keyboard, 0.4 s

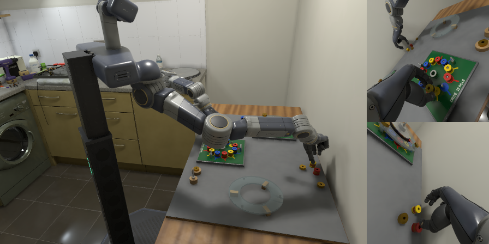R 498 638 873, 29 95 -8, 61 -12 78, 44, tips 15 17 124, 24 76 126, 6 77 125, -10 41 66, -21 39 60. L 111 633 1074, 0 100 0, -77 0 64, 17, tips 16 -30 124, 24 -62 125, 6 -62 125, -10 -43 57, -21 -41 52. Base. Camera 707, -3 45 89, 100 6 0

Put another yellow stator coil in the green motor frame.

R> d1 f9 w5 x6 thumb 1 4 0 index 0 -2 0 middle 0 -1 0 little 0 0 -1 L> a1 f3 x15 thumb 1 -5 -2 index 0 2 0 middle 0 2 -1 ring -1 0 0 little -1 0 -1
